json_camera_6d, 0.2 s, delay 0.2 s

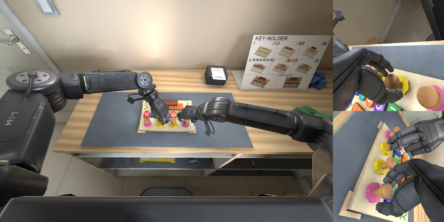R 98 45 599, 10 35 93, -95 -24 19, 37, tips 11 14 104, 21 63 105, 5 63 105, -8 34 50, -18 34 45. L -32 41 596, 0 59 81, -77 -51 37, 36, tips 15 -15 104, 20 -64 105, 4 -64 105, -8 -34 50, -18 -33 45. Base. Head 0 54. Camera 573, 0 -59 -81
{"right": {"position": [0.098, 0.045, 0.599], "rotation": [-0.292, 0.906, -0.308, -0.951, -0.241, 0.193], "gripper": 0.037, "thumb": [0.011, 0.014, 0.104], "index": [0.021, 0.063, 0.105], "middle": [0.005, 0.063, 0.105], "ring": [-0.008, 0.034, 0.050], "little": [-0.018, 0.034, 0.045]}, "left": {"position": [-0.032, 0.041, 0.596], "rotation": [-0.634, 0.625, -0.456, -0.774, -0.515, 0.370], "gripper": 0.036, "thumb": [0.015, -0.015, 0.104], "index": [0.020, -0.064, 0.105], "middle": [0.004, -0.064, 0.105], "ring": [-0.008, -0.034, 0.050], "little": [-0.018, -0.033, 0.045]}, "base": [0.000, 0.000, 0.000], "head": [0.001, 0.941]}

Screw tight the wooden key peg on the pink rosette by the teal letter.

{"right": {"position": [0.102, 0.029, 0.576], "rotation": [-0.306, 0.770, -0.560, -0.952, -0.244, 0.186], "gripper": 0.036, "thumb": [0.012, 0.014, 0.104], "index": [0.020, 0.063, 0.105], "middle": [0.005, 0.064, 0.105], "ring": [-0.008, 0.034, 0.055], "little": [-0.018, 0.033, 0.049]}, "left": {"position": [-0.072, 0.023, 0.558], "rotation": [-0.554, 0.672, -0.491, -0.832, -0.451, 0.322], "gripper": 0.037, "thumb": [0.014, -0.014, 0.104], "index": [0.020, -0.064, 0.105], "middle": [0.004, -0.064, 0.105], "ring": [-0.008, -0.033, 0.054], "little": [-0.018, -0.033, 0.048]}, "base": [0.000, 0.000, 0.000], "head": [0.002, 0.941]}
